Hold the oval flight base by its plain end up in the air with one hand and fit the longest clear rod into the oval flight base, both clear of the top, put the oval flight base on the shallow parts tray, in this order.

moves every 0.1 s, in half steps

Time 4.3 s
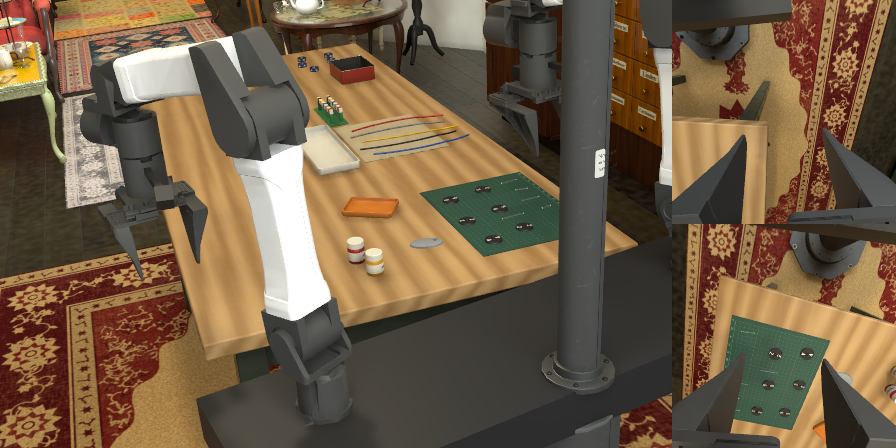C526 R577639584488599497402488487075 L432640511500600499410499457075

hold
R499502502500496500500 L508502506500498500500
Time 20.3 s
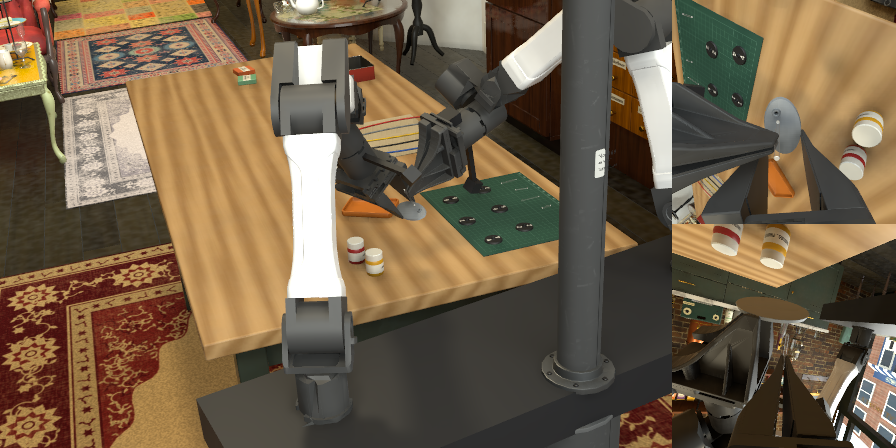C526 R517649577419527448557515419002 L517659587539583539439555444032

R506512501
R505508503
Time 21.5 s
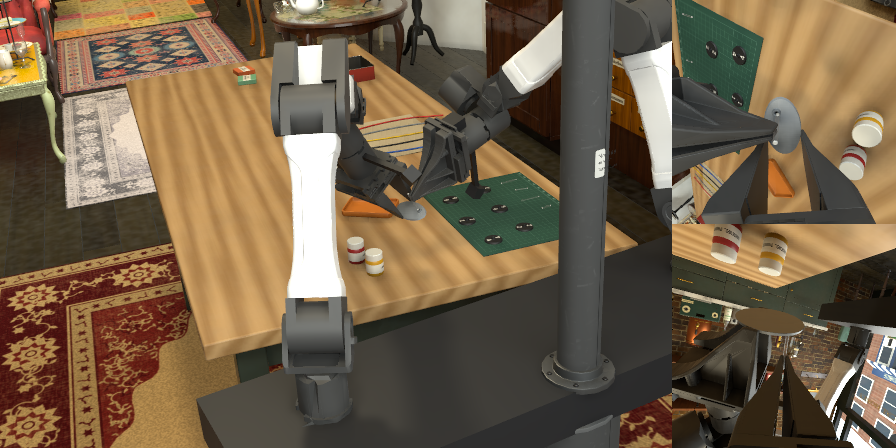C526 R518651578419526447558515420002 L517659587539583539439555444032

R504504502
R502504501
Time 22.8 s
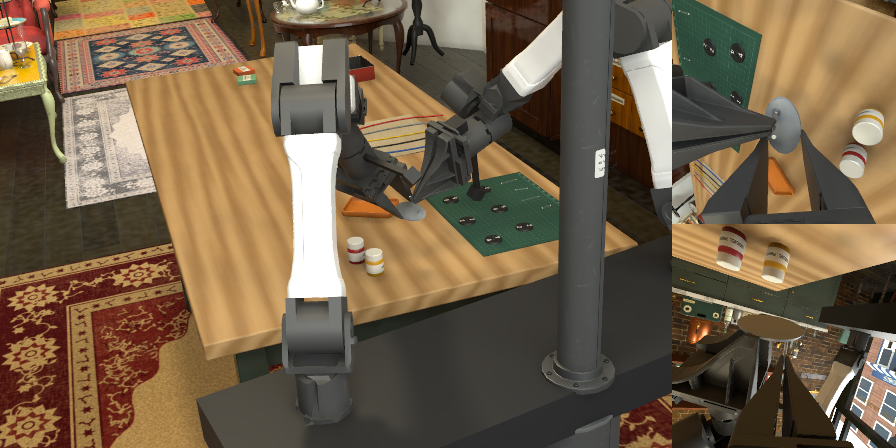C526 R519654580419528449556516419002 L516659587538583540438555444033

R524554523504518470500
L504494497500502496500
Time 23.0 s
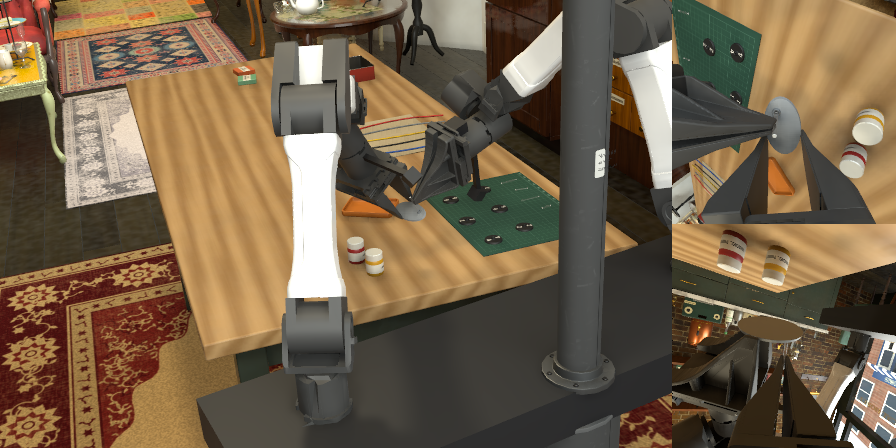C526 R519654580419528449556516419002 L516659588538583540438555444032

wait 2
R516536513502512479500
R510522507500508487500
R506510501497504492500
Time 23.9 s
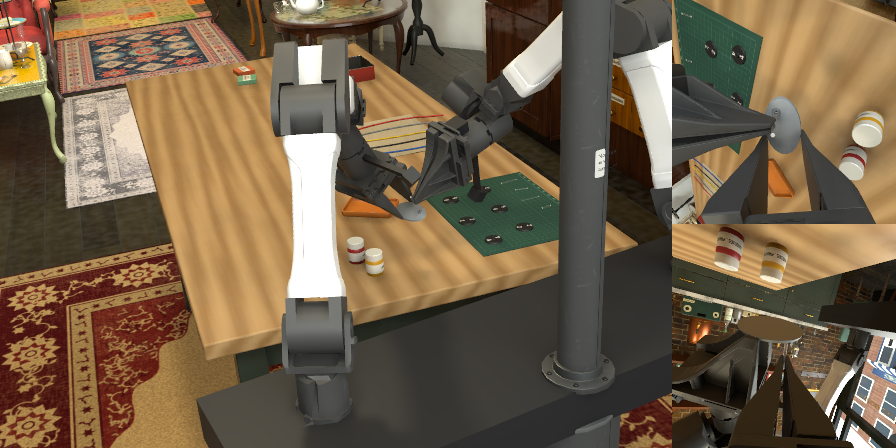C526 R519652579419525447558515420002 L517659587539583540438556444032

hold
R498486495
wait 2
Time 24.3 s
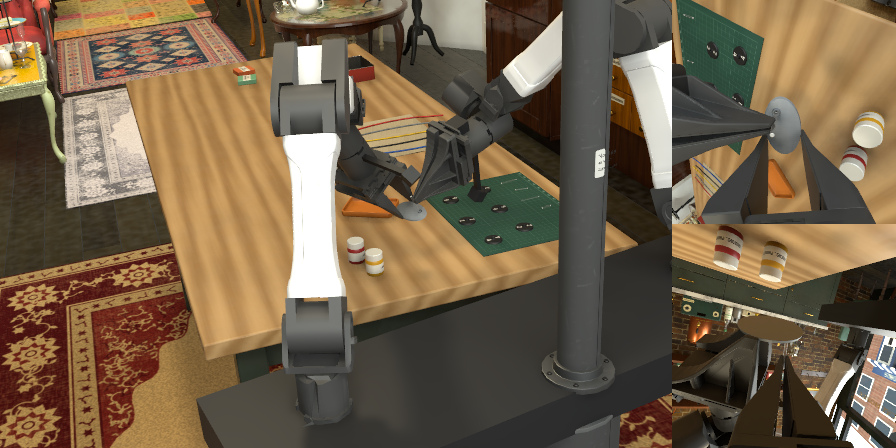C526 R519652579419525447558515420002 L517659587540583539439556444032

R499494497498498504500
R502500501500500500513
R500500500
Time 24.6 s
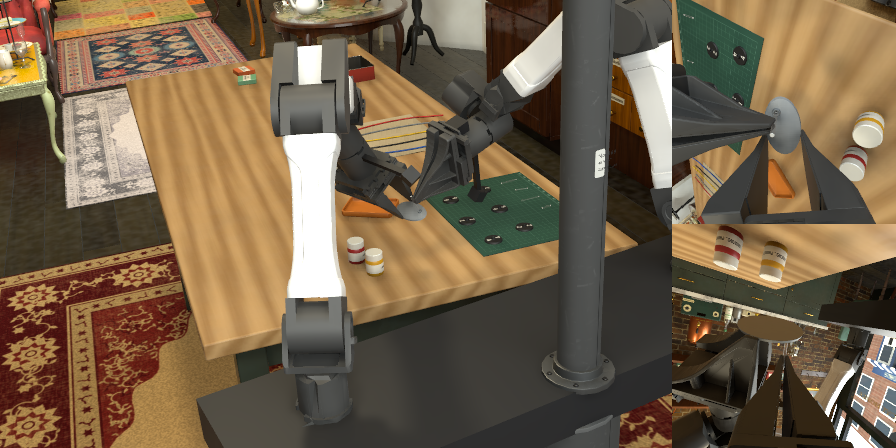C526 R519653579419525447557515419008 L517659587540583539439556444032

R500500500
R500500500500500500500
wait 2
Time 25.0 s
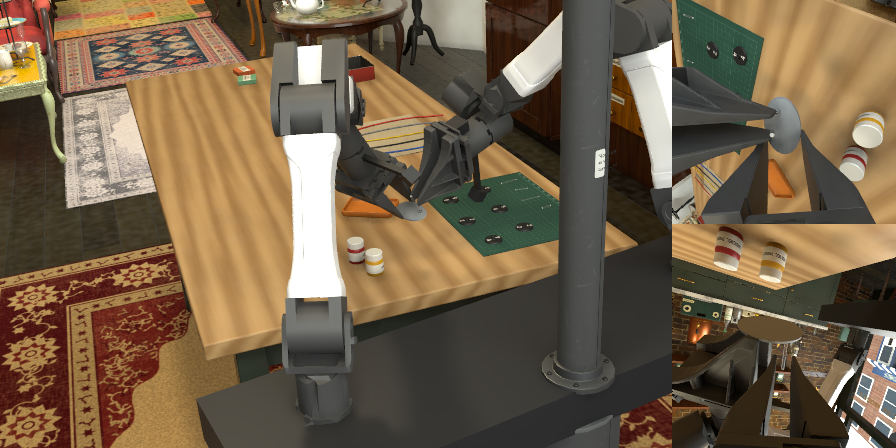C526 R519653579419526447558515420015 L517659587540583539439556444032

R507496504
R515490510
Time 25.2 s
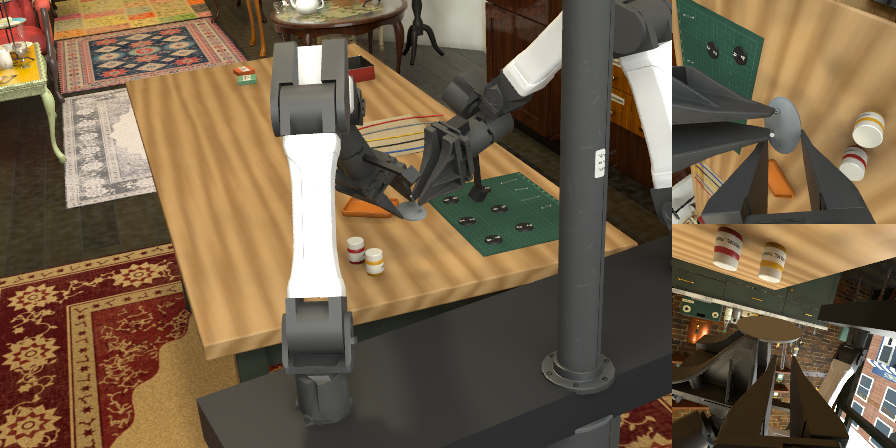C526 R520652579419526447558515420015 L517659587540583539439556444032

R531482518501500498500
R544476529503504495506 L499496502
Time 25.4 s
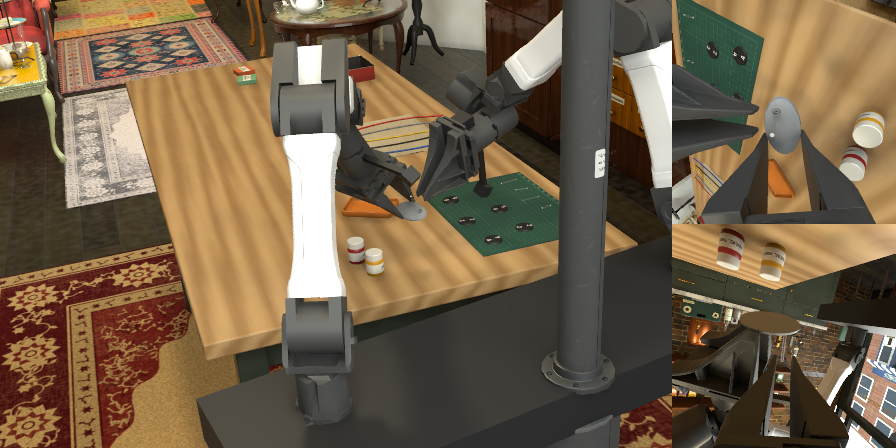C526 R523651581419527447557514419015 L517659587540583539439556444032

R555476537507508486500 L497498510504502504500
R564478543512512477510 L495500520508504511500
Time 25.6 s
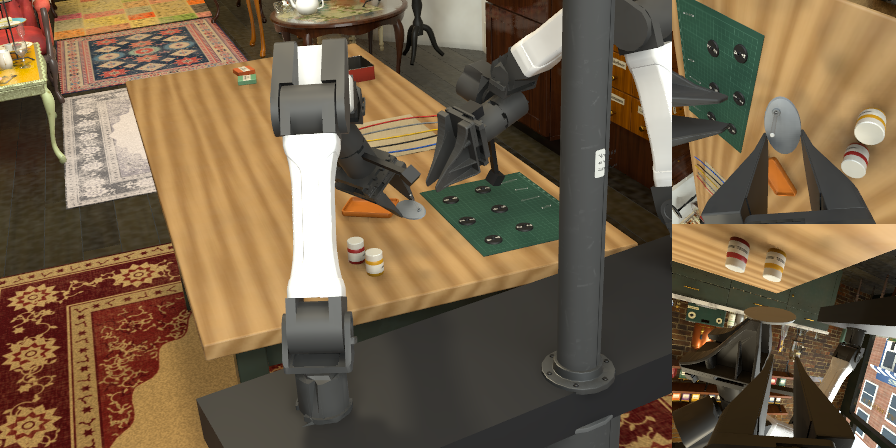C526 R528649585419532450556513418026 L517659588539583540437556446032

R572482547517514470500 L488504537513506520500
R579486548519516467506 L486506551518510527500
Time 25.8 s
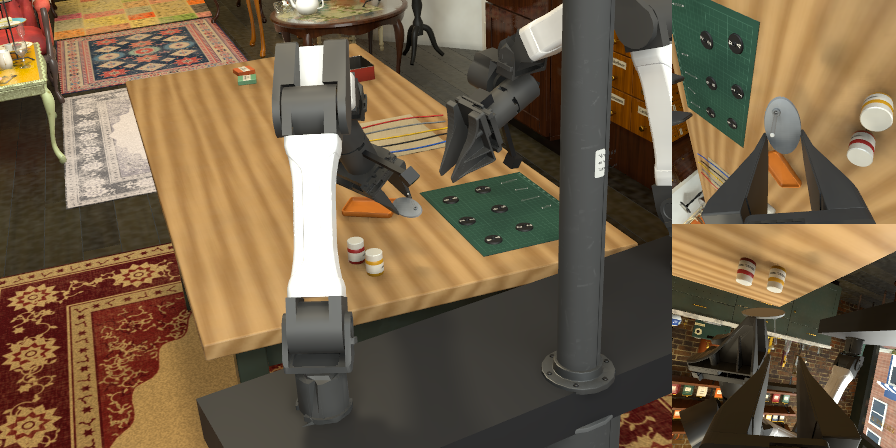C526 R535647589421543456553513416032 L516659592534583544433554450032

R577490547517516466500 L484508564520512532500
R574490544516516468500 L484510568523512534500
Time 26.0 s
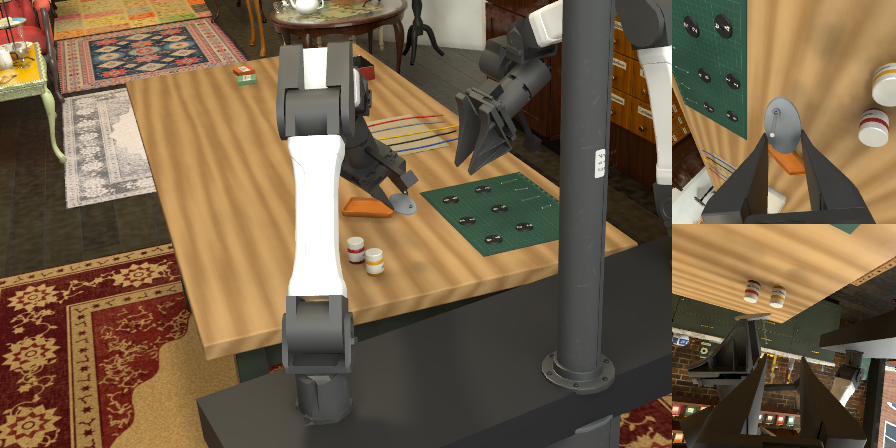C526 R542646594424553463550511414033 L514660598527583548425550456032

R559490534513514475500 L484510572522514536500
R542490523509510482500 L486510573522514536500
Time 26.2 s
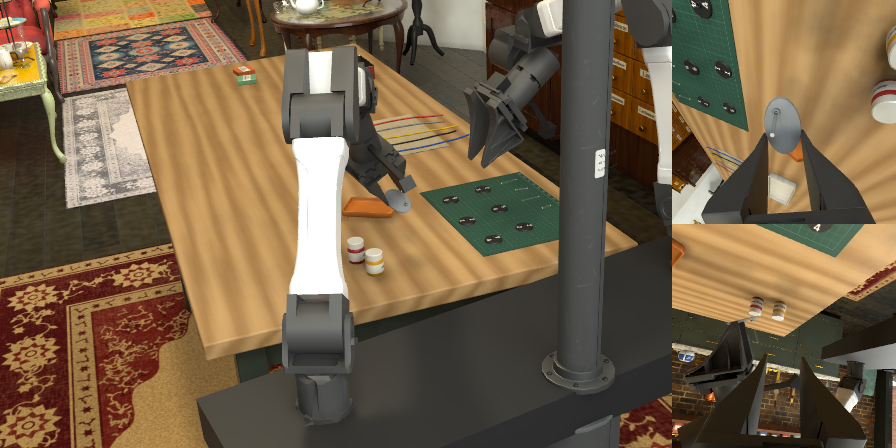C526 R547645596427561469547511412033 L513661605520582553418544463032

R522494513 L485508575524514537500
R509496504502502496503 L481508573525514535500
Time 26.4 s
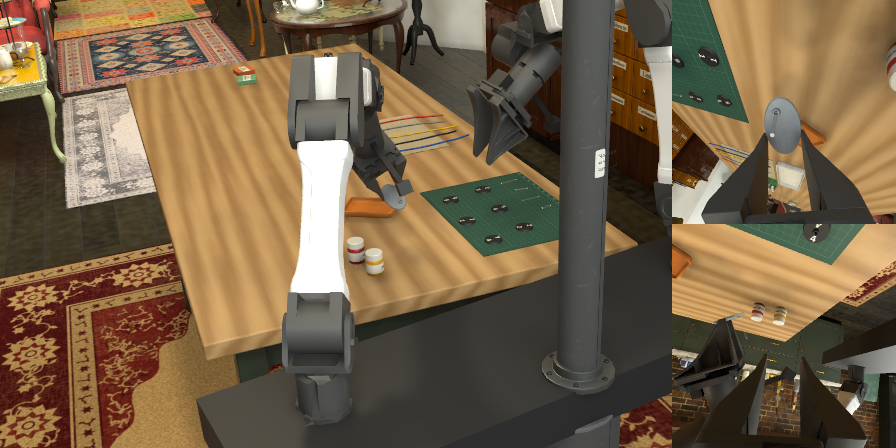C526 R549645597428563470546511412033 L511661612513580559412536470032

L484508572523514534500
L487510572523514534500
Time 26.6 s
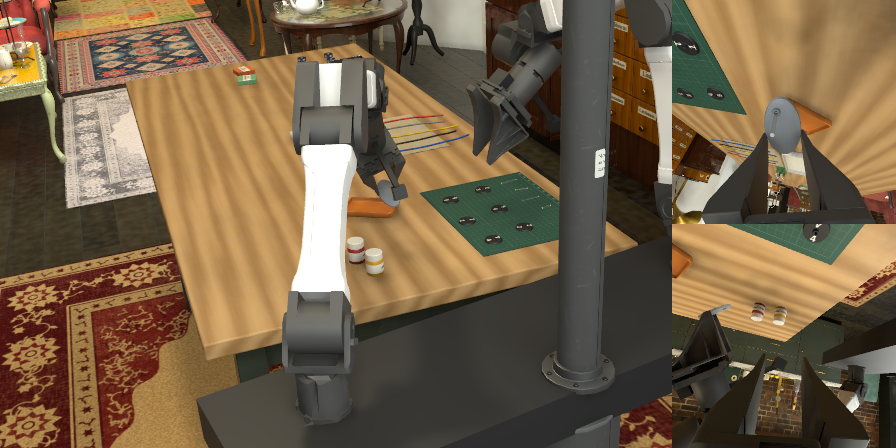C526 R549645597428563470546511412036 L510662618507576564407528477032

L486510569522512536500
L483510570524512537500
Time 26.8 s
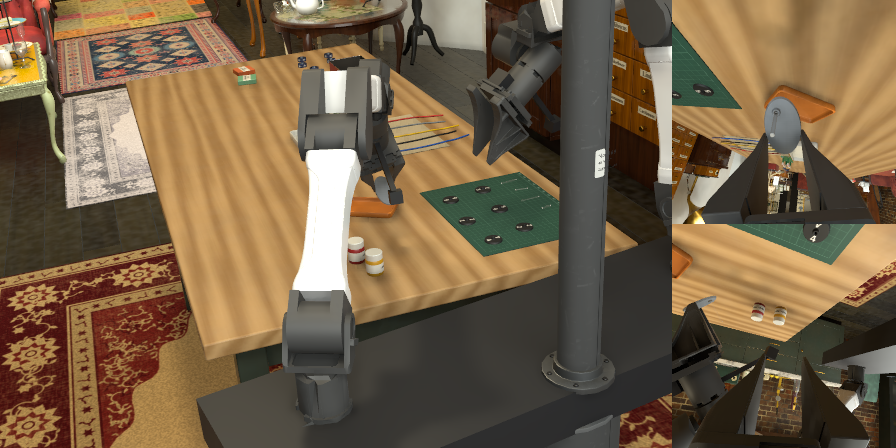C526 R549645597428563470546511412036 L508663625501572570403519482032

L483512570523512534500
L485516566520512528500
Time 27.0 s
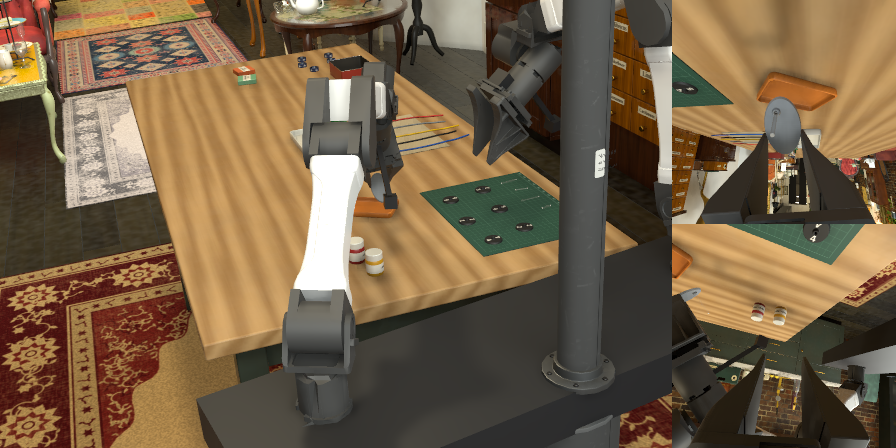C526 R549645597428563470546511412036 L507664631496566575401510487032

L489524562514508521500
L494528553509506513500
